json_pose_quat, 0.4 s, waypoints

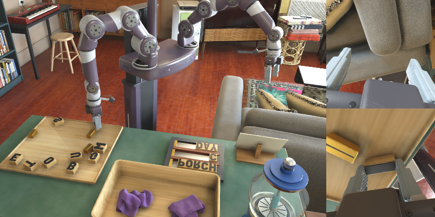R -29 -454 38, 0 1 -100, -91 41 0, 49. L 568 234 258, 16 0 -99, 0 -100 0, 94. Base. Camera 974 -1157 895, -53 66 -54, 77 64 3
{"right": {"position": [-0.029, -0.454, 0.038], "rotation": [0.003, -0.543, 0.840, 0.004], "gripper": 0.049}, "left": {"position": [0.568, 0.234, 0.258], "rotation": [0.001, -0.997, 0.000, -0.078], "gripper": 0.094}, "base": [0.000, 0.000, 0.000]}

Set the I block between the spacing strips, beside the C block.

{"right": {"position": [-0.007, -0.461, 0.078], "rotation": [0.003, -0.594, 0.804, 0.004], "gripper": 0.040}}
